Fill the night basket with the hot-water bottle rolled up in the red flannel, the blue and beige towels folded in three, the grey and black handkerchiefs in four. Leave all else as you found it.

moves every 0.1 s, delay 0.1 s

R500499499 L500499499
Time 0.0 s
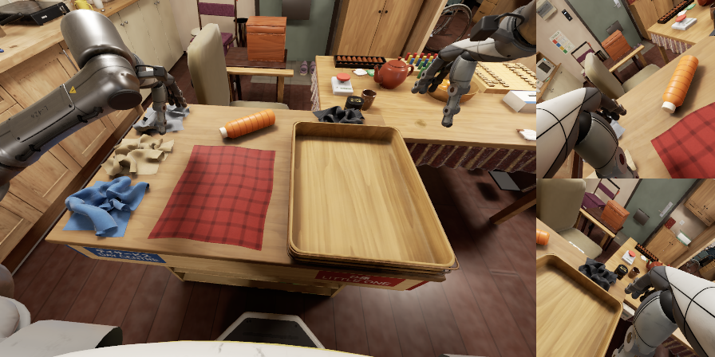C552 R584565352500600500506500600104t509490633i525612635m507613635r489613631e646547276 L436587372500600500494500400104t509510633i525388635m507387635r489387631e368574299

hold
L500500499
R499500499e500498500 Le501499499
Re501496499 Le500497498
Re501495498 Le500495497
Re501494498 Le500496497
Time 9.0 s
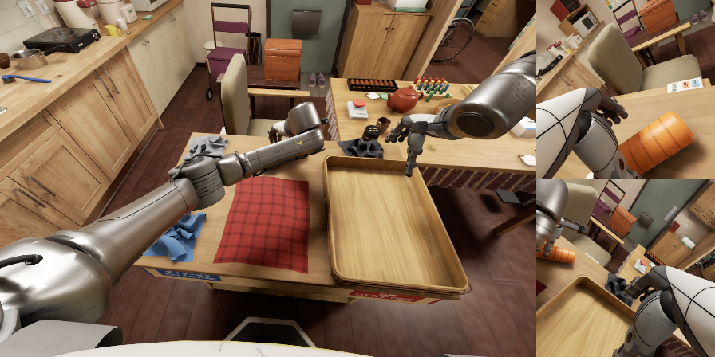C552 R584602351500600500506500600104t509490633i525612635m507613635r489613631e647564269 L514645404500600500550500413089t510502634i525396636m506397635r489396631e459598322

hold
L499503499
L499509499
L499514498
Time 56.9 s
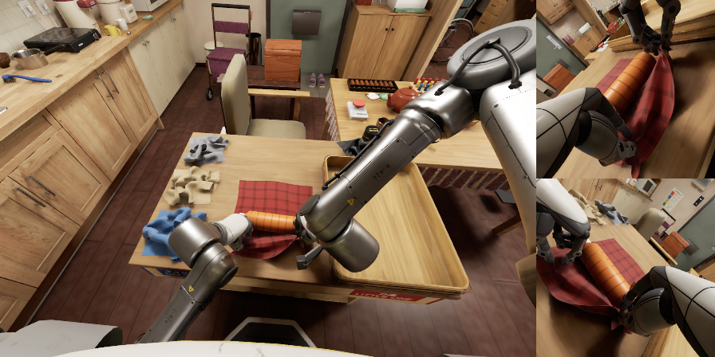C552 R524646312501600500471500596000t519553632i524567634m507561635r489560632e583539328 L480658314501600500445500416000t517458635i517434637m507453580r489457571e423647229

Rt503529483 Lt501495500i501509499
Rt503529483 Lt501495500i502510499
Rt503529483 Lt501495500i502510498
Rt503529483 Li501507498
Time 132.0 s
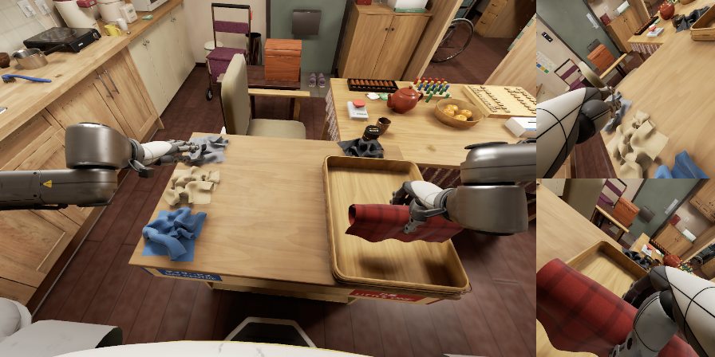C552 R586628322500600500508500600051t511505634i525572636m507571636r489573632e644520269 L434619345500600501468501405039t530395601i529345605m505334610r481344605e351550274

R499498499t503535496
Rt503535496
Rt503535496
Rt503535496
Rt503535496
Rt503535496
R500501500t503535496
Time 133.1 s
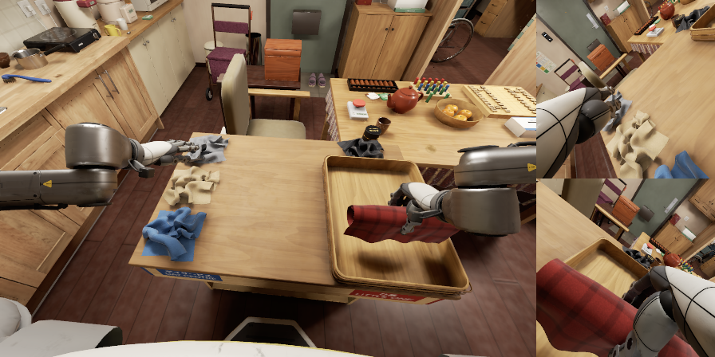C552 R586632323500600500508500600051t511505634i525572636m507571636r489573632e644522272 L434619345500600501468501405039t530395601i529345605m505334610r481344605e351550274

R500513501500501500500t503535496
R500513500t503535496
R500513499t503535496
R500513496t503535496
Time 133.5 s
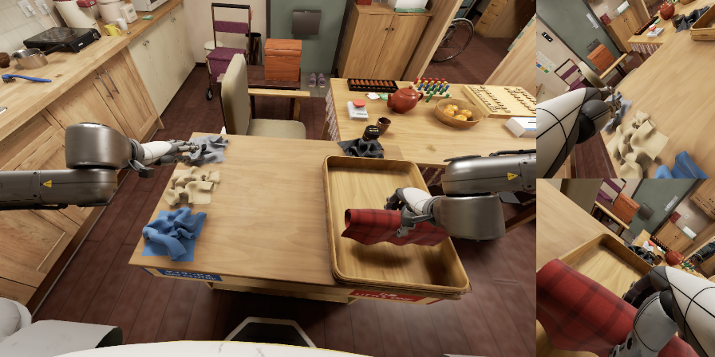C552 R586638324500600500509500600051t511505634i525572636m507571636r489573632e643527276 L434619345500600501468501405039t530395601i529345605m505334610r481344605e351550274

R500512493t503535496
R499510491t503535496
R499509489t503535496e503514498
R499508487t503535496e503514497
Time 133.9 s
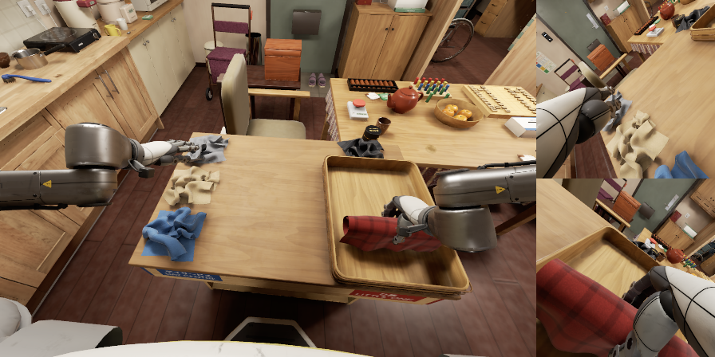C552 R586644320500600500509500600051t511505634i525572636m507571636r489573632e644532277 L434619344500600501468501405039t530395601i529345605m505334610r481344605e351550274

R500507486t503535496e502511498
R499507486t503535496
R499506485t503535496
R498506485t503535496e504509495
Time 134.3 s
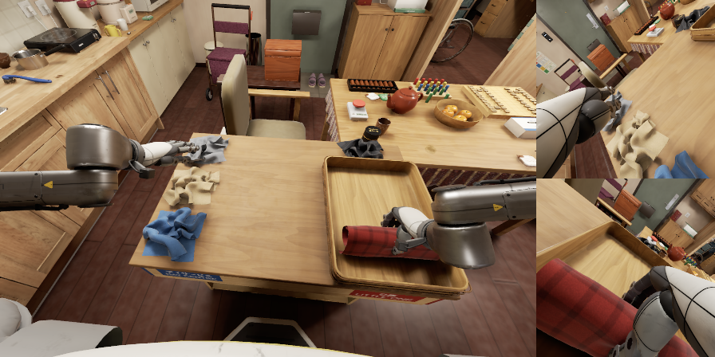C552 R586649315500600500509500600051t511505634i525572636m506571636r489573632e645537276 L434620345500600501468501405039t530395601i529345605m505334610r481344605e351551274

R498505485t503535496e508516486
R498505485t503535496e511521479
R500504486t503535496e511522475
R500503488t503535496e508519479
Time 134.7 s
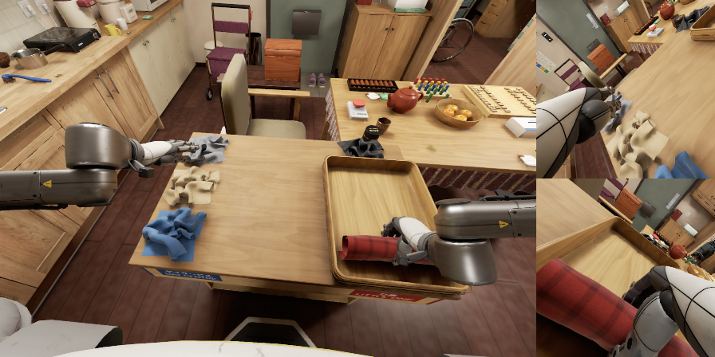C552 R585651309500600500509500600051t511505634i525572636m507571636r489573632e649545268 L434619345500600501468501405039t530395601i529345605m505334610r481344605e351550274

R500501490t503535496e506515483
R500500493500500500500t503535496e505511486
R500500495t503535496e504508490
Rt503535496
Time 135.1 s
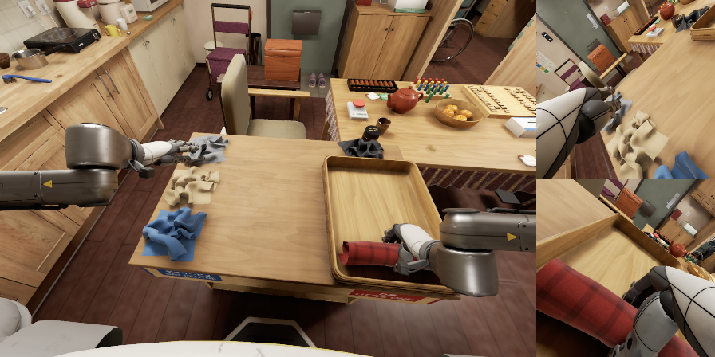C552 R585652306500600500509500600051t511505634i525572636m507571636r489573632e652550261 L434619345500600501468501405039t530395601i529345605m505334610r481344605e351550274

Rt503535496
Rt503535496
Rt503535496
Rt503535496
Rt503535496
R500499498t503535496
R499501498t503535496e501506495
R499502498t503535496e501509494
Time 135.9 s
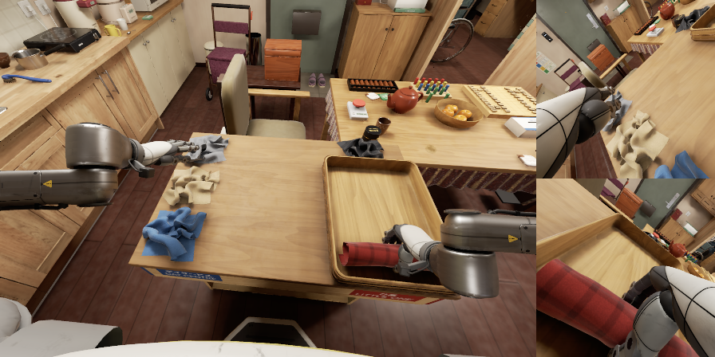C552 R585653306500600500509500600051t511505634i525572636m507571636r489573632e652552260 L434619345500600501468501405039t530395601i529345605m505334610r481344605e351550274

R500501498t503535496e501506495
R500501498t503535496e502505495
R500501499t503535496e501506495
R499501498t503535496
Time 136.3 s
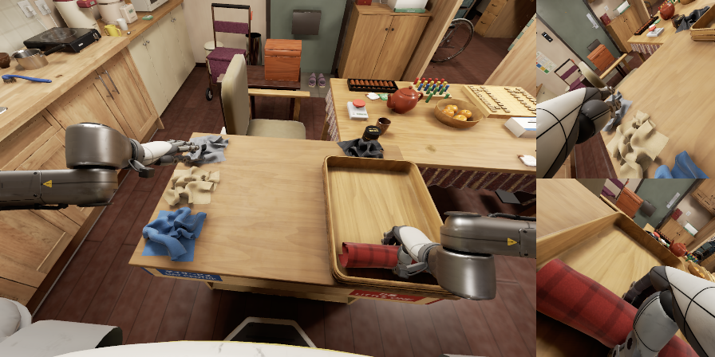C552 R585654305500600500509500600051t511505634i525572636m507571636r489574632e652554258 L434619345500600501468501405039t530395601i529345605m505334610r481344605e351550274

R499501498t503535496e501506496
R499502499t503535496e501508495
R500497499t503535496e500498501
Rt503535496
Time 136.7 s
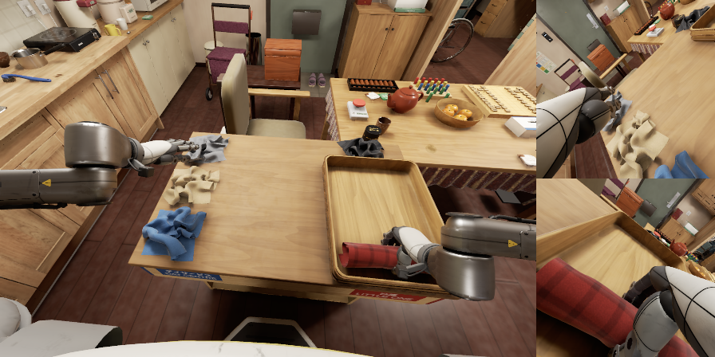C552 R585655305500600500509500600050t511505634i525572636m507571636r489574632e653556257 L434619345500600501468501405039t530395601i529345605m505334610r481344605e351550274

Rt503535496
Rt503535496
Rt503535496
Rt503535496
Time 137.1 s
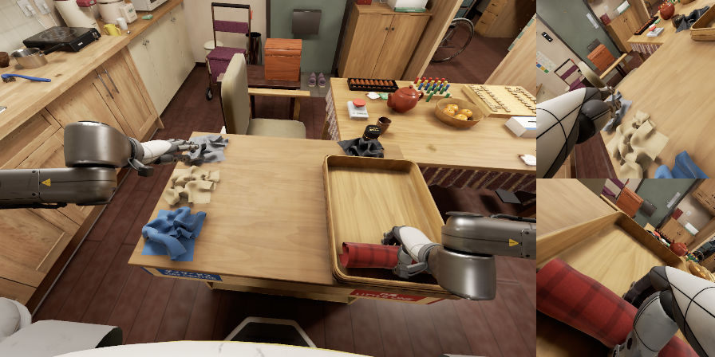C552 R585654305500600500509500600050t511505634i525572636m507571636r489574632e653555257 L434618345500600501468501405039t530395601i529345605m505334610r481344605e351550274

Rt503535496
Rt503535496
R500499499t503535496
R499500497t503535496
R499500496t503535496
R500500496t503535496e502504494
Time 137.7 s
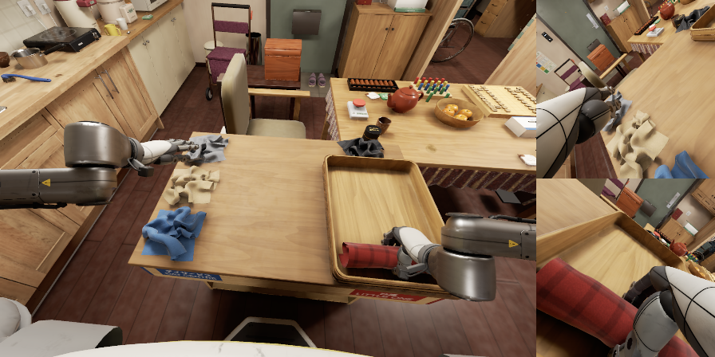C552 R585654305500600500509500600050t511505634i525572636m506571636r489574632e653555257 L434618345500600501468501405039t530395601i529345605m505334610r481344605e351550274

Rt503535496 L500499499
Rt503535496
Rt503535496
Rt503535496
R500498499t503535496
Rt503535496
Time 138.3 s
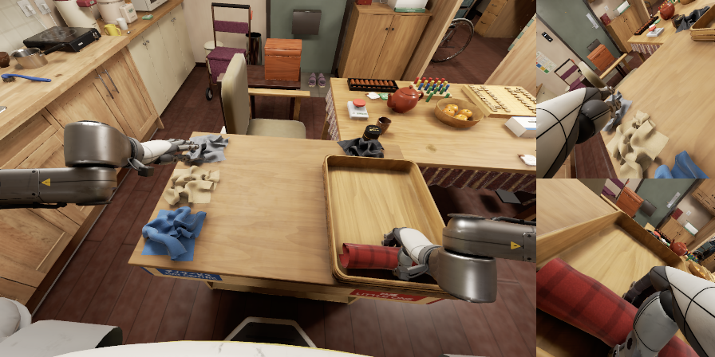C552 R585654304500600500510500600050t511505634i525572636m507571636r489574632e653556255 L434618345500600501468501405039t530395601i529345605m505334610r481344605e351550274

Rt503535496
Rt503535496
R500498499t503535496
Rt503535496
Rt503535496
Rt503535496
Rt503535496
R500499499t502532497i498484495m500491497r500496498
Rt501518500i499501500m500507500r500509500
Rt499500501i501523501m500522500r500522500
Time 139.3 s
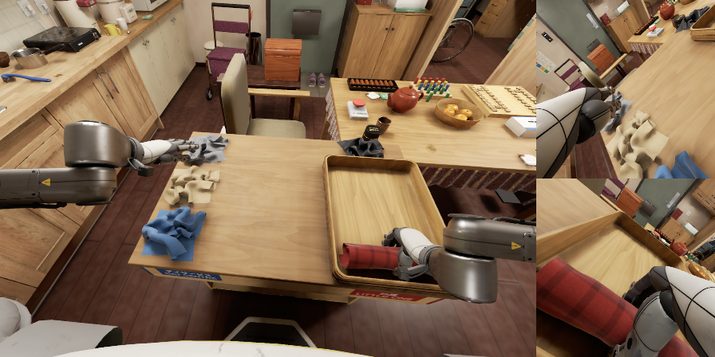C552 R585654304500600500509500600051t511507634i525574636m507574636r489576632e653556255 L434618345500600501468501405039t530395601i529345605m505334610r481344605e351550274

Rt499491500i501530499m500528499r500528499
Rt498486499i500528497r500520499
Rt499492499i499513498m500513499r500510499
Ri499503500
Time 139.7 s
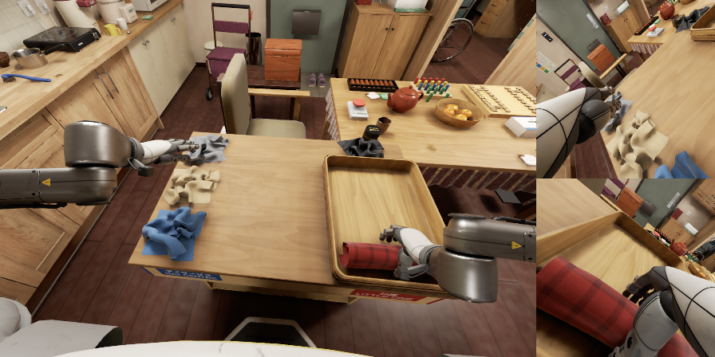C552 R585654304500600500509500600090t510498634i525606635m507602636r489604632e653556255 L434618345500600501468501405039t530395601i529345605m505334610r481344605e351550274

hold
Rr500501500
Ri500499500
hold
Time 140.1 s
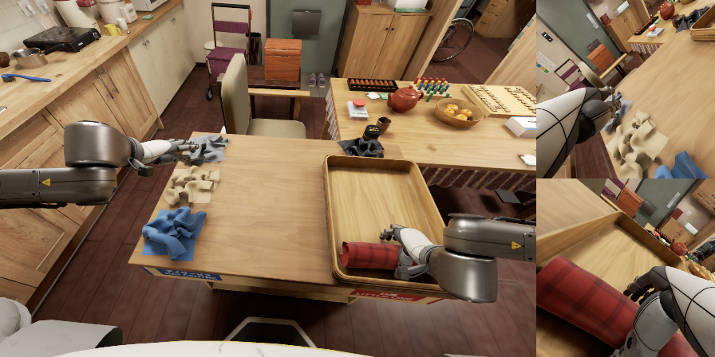C552 R585654304500600500509500600091t510497633i525605636m507605635r489605632e653556255 L434618345500600501468501405039t530395601i529345605m505334610r481344605e351550274

hold
hold
R499496499
R499491498
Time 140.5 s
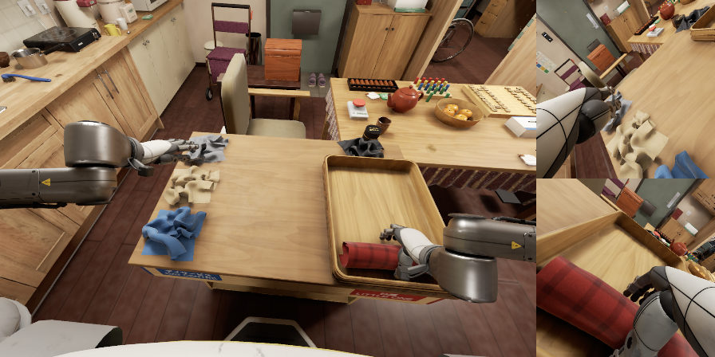C552 R585653304500600500509500600091t510497633i525604636m507605635r489605632e653555255 L434618345500600501468501405039t530395601i529345605m505334610r481344605e351550274

R500485498
R499481499
R498479501500499500500e504499483
R497480502
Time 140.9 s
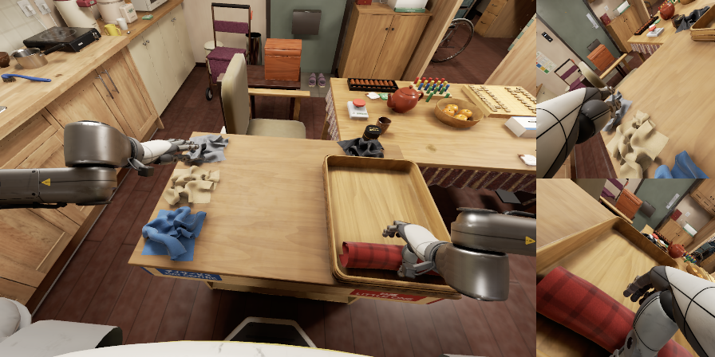C552 R585646305500600500509500600091t510497633i525604636m507605635r489605632e654552252 L434618345500600501468501405039t530395601i529345605m505334610r481344605e351550274

R497480502500499501500e505519469
R494477507500498501500e503525472
R492476508500497500500e501523484
R486477511501496500500e497517504
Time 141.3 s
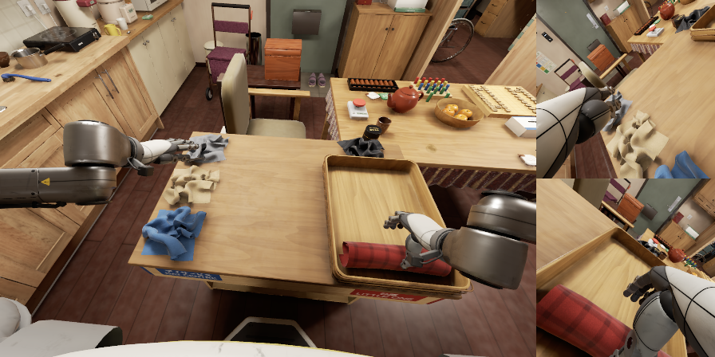C551 R582636307500600500506500600091t510497633i525604636m507605635r489605632e655559244 L434618345500600501468501405039t530395601i529345605m505334610r481344605e351550275

R481479513501495500500e496514516
R479482514500495500500
R479486513500496500500
R482489511500497500500
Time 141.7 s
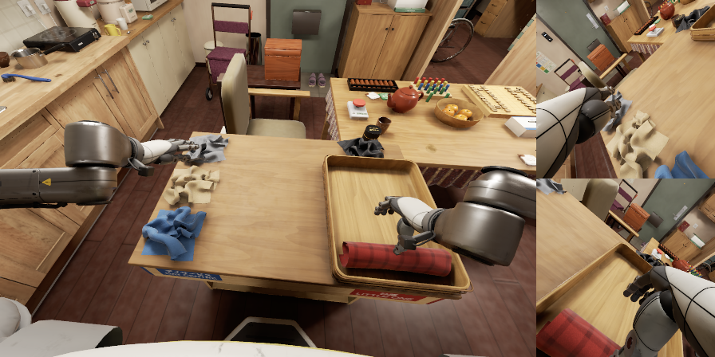C552 R574629313500600500499500600091t510497633i525604636m507605635r489605632e653566252 L434618345500600501468501405039t530395601i529345605m505334610r481344605e351550274

R484492508500497500500
R488495506
R491497505500498501500
hold
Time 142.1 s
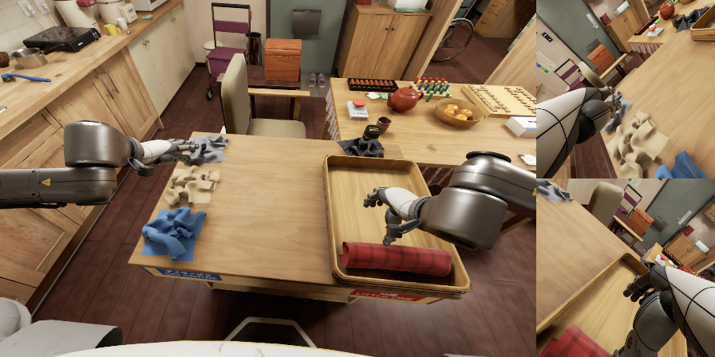C552 R568626317500600500495500600091t510497633i525604636m507605635r489605632e651570259 L434618345500600501468501405039t530395601i529345605m505334610r481344605e351550274

hold
R500500499501500500500
hold
hold
